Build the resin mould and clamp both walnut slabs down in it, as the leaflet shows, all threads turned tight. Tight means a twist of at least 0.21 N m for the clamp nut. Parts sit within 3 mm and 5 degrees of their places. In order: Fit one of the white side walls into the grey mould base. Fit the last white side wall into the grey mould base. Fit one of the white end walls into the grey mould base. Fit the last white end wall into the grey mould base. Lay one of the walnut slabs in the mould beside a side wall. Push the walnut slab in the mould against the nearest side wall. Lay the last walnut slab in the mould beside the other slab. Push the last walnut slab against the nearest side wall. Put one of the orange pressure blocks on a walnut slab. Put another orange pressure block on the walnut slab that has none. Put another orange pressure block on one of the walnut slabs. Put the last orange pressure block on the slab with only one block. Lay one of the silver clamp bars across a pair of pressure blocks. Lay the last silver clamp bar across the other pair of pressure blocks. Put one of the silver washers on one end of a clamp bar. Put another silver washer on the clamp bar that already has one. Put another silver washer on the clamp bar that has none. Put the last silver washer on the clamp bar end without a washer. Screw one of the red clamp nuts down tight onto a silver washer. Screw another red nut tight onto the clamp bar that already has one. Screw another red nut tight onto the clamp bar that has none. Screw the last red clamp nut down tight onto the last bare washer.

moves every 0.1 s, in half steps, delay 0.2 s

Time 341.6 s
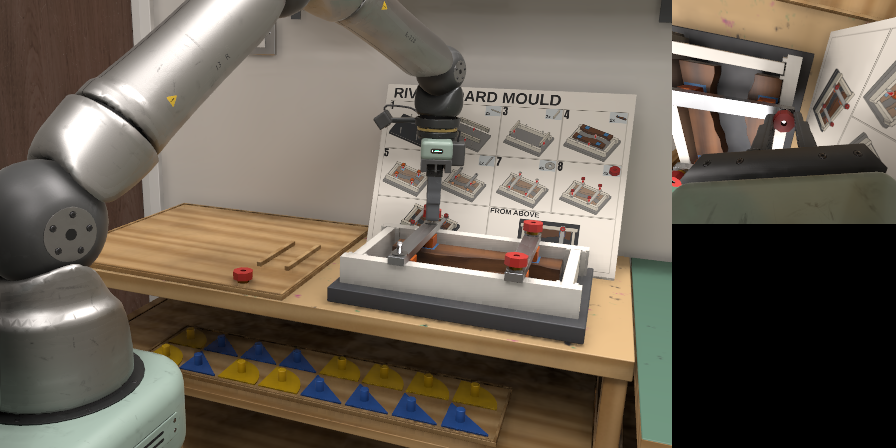C516 R540572522500600500534500594028e480483461

R499500502500616500500
R499500502500616500500
R499500502500616500500
R499500502500608500500
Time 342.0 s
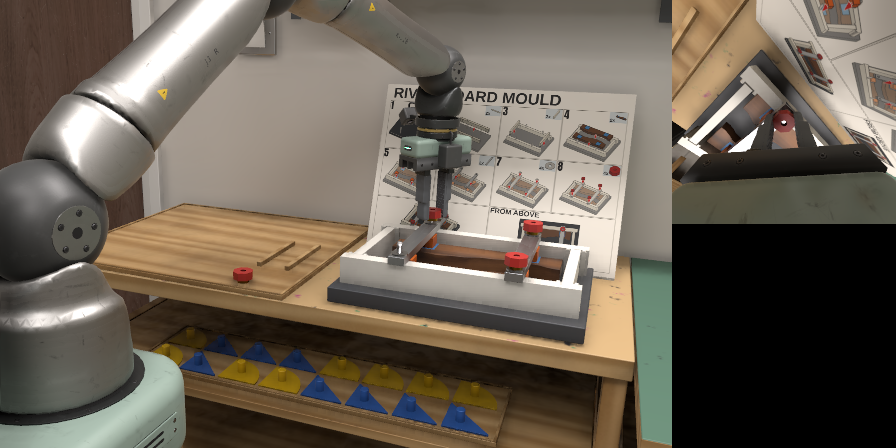C516 R540572522500600500595500532028e475484466

R499500502500566500500
R499500502500520500510
R499500502500502500500
hold
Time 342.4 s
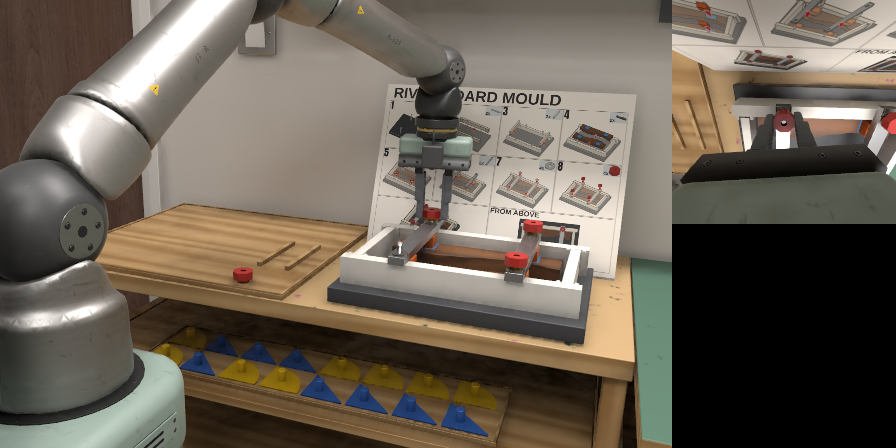C516 R540572522500600500595500470028e472485468

hold
R501502498500492500500
R500502500500452500500e513496487
R500500500500412500500
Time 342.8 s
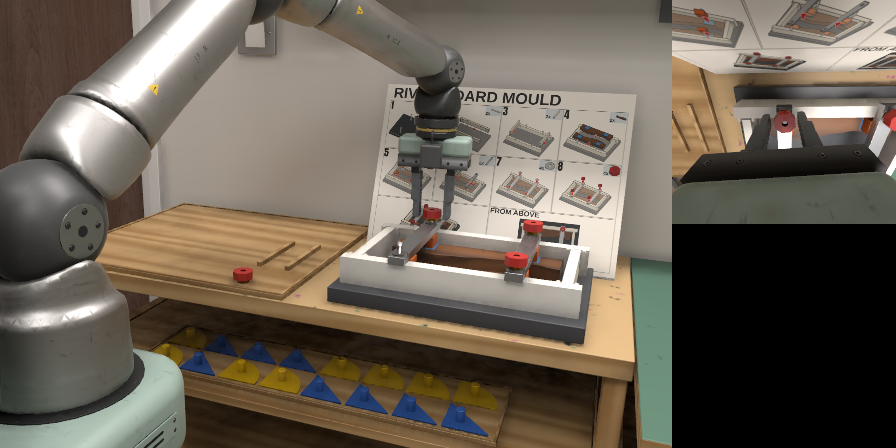C516 R540572522500600500596500471038e472485468

R501498498500394500500
R500498500500390500500
R500500500500392500500
R500500500500392500500
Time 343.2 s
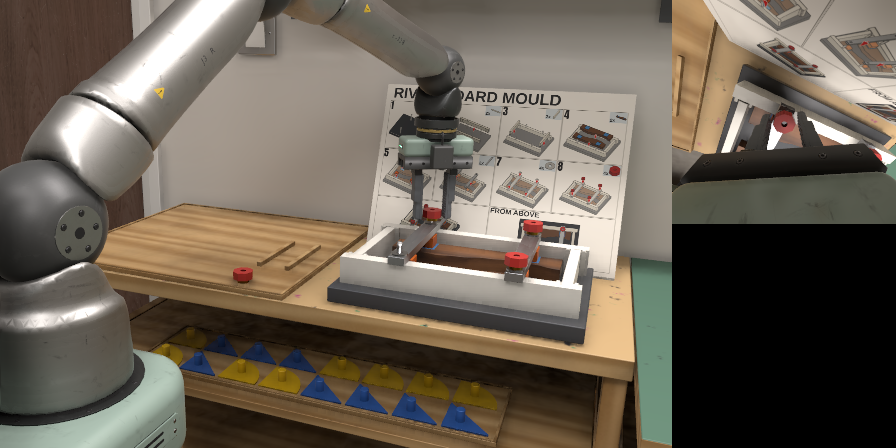C516 R539572522500600500593500536038e476484464

R500500500500392500500
R501500498500392500500
R500500500500390500500
R500500500500390500500
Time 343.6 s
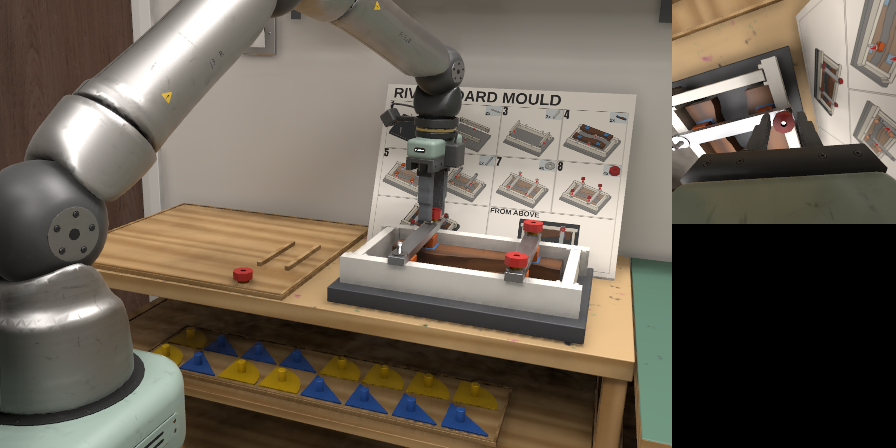C516 R540572522500600500535500594038e481483460

R500500500500392500500
R500500500500392500500
R500500500500392500500e526504480
R500500500500392500500
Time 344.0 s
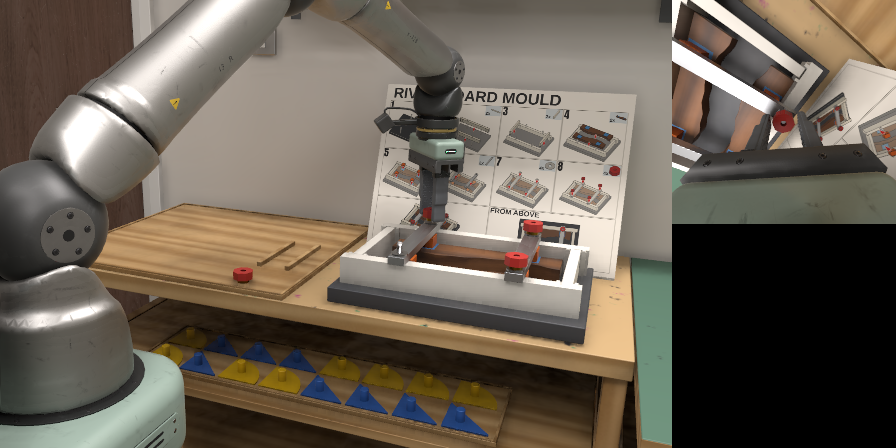C516 R540572522500600500462500593038e484483457

R501500498500392500500
R500502500498390499500
R500502500500390500500
R500500500500392500500
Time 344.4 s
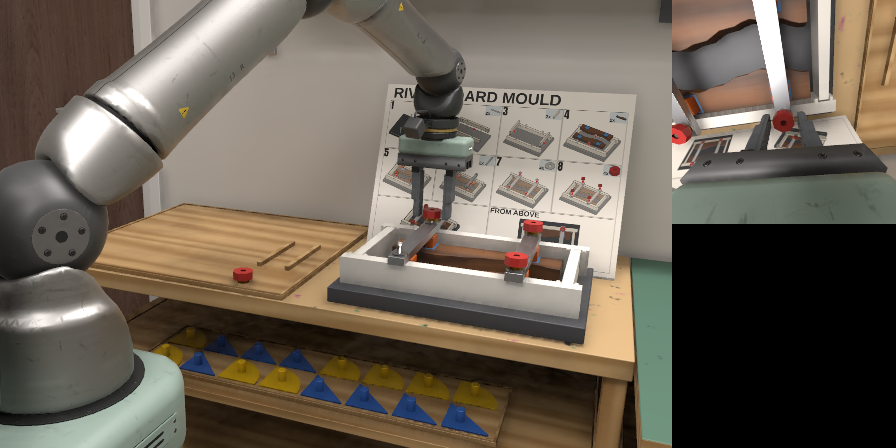C516 R540572522500600500403500523038e490484452

R500498500500392500500
R499500502500392500500
R500500500500392500500
R500500500500392500500
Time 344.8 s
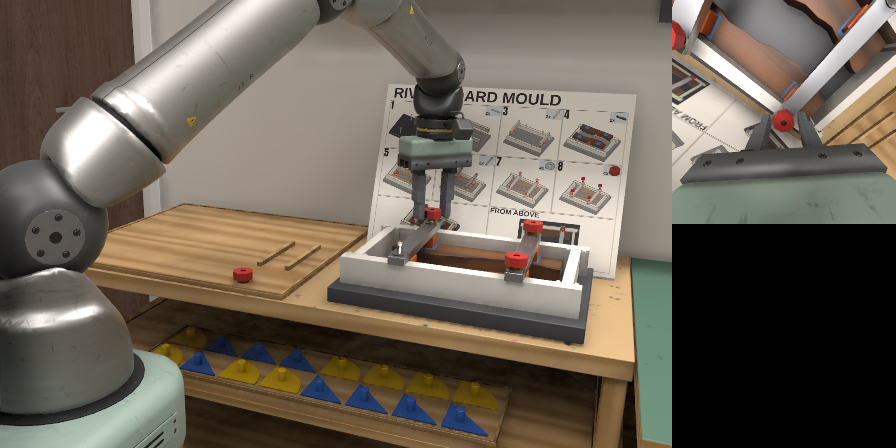C516 R540572522500600500412500452038e493485449

R500500500500390500500e526514480
R500500500500390500500
R501500498500392500500
R500500500500400500500
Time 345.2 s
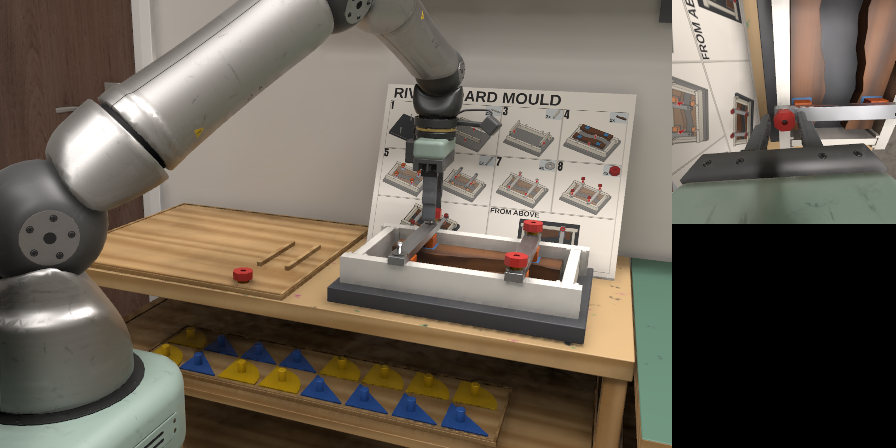C516 R539572522500600500489500401038e499489445

R500502500500438500500
R499500502502480501500
hold
R500500500500500500500
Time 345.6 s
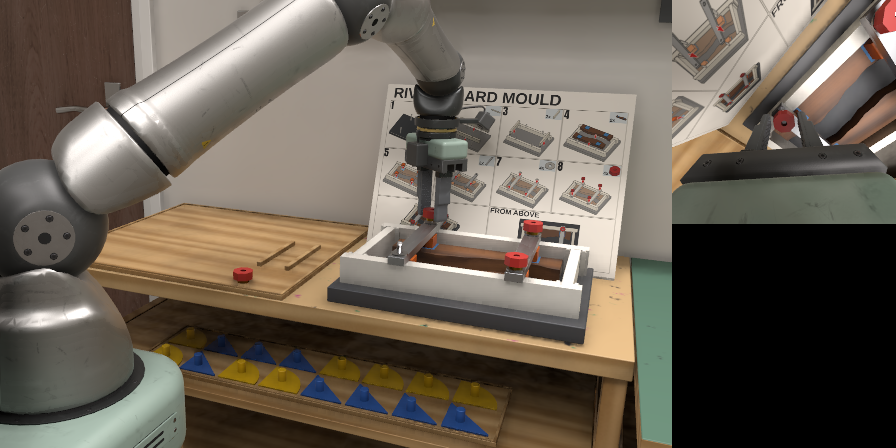C516 R540572522500600500546500411038e502491443

R500500500500500500462
hold
hold
hold
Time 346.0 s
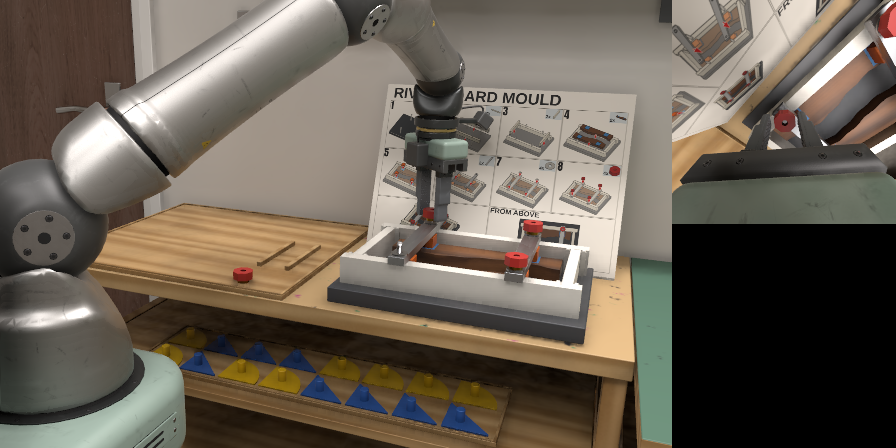C516 R540572522500600500546500411028e502491443

R499500502500508500500
R499500502500548500500
R499500502500590500500
R499500502500608500500
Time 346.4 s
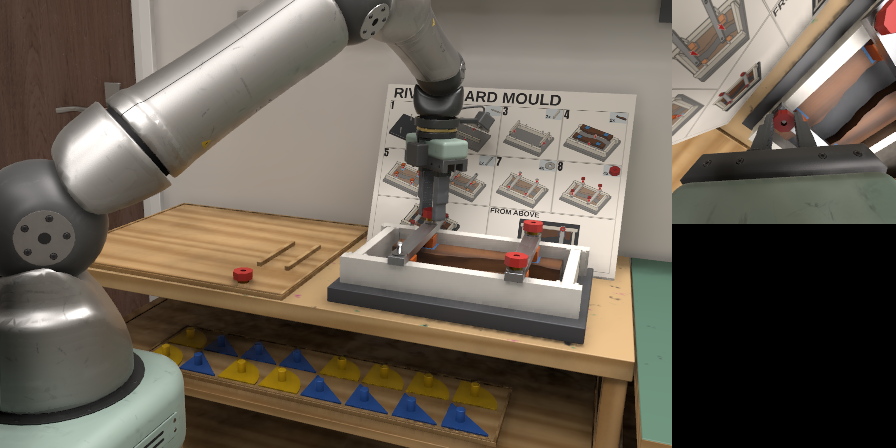C516 R540572522500600500531500405028e501490444

R499500502500612500500
R500500500500612500500
R500500500500612500500
R500500500500610500500e484494514
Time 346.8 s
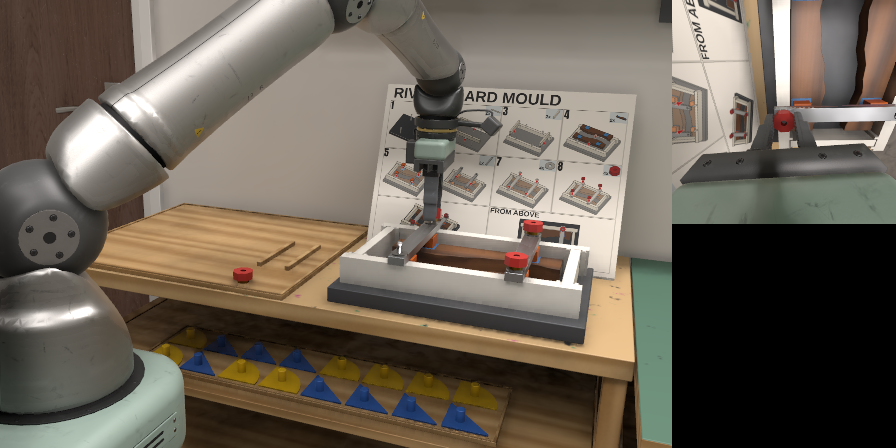C516 R540572522500600500459500409028e497487446

R500500500500610500500
R500500500500612500500
R500500500500612500500
R500500500500610500500
